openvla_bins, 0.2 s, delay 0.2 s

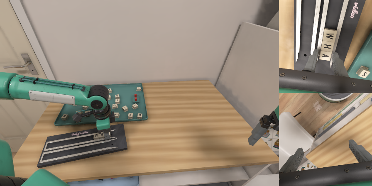R 361 143 346, 0 79 61, -91 -26 33, 110. L -147 180 612, 0 79 61, -22 -60 77, 35. Base. Head 25 38. Camera 556, 0 -79 -61

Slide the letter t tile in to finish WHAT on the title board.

128 128 128 128 128 128 255 127 115 123 128 124 125 69 128 128 128 128 128
